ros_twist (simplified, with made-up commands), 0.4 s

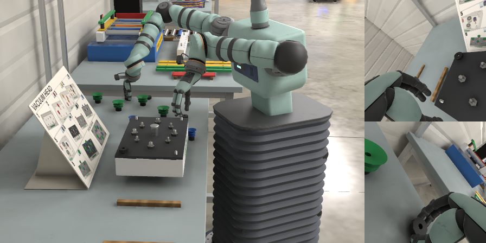R 427 -464 15, 0 0 -100, -9 -100 0, 22, tips 12 22 104, 21 57 105, 6 55 105. L 471 290 219, 0 0 -100, -77 -64 0, 38, tips 13 -14 105, 20 -65 106, 5 -64 105. Base. Camera 1005 1622 750, -35 -86 -37, -93 37 0

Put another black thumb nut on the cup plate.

right_twist: {linear: {x: 0.000, y: 0.019, z: 0.095}, angular: {x: 0.00, y: 0.00, z: 0.11}}
right_gripper: {position: 0.007}
right_thumb: {thumb_x: 0.000, thumb_y: 0.000, thumb_z: 0.000}
right_index: {index_x: 0.000, index_y: 0.000, index_z: 0.000}
right_middle: {middle_x: 0.000, middle_y: 0.000, middle_z: 0.000}
left_twist: {linear: {x: 0.000, y: 0.000, z: 0.000}, angular: {x: 0.00, y: 0.00, z: 0.00}}
left_gripper: {position: 0.038}
left_thumb: {thumb_x: 0.000, thumb_y: 0.000, thumb_z: 0.000}
left_index: {index_x: 0.000, index_y: 0.000, index_z: 0.000}
left_middle: {middle_x: 0.000, middle_y: 0.000, middle_z: 0.000}
cmd_vel: {linear: {x: 0.000, y: 0.000}, angular: {z: 0.000}}
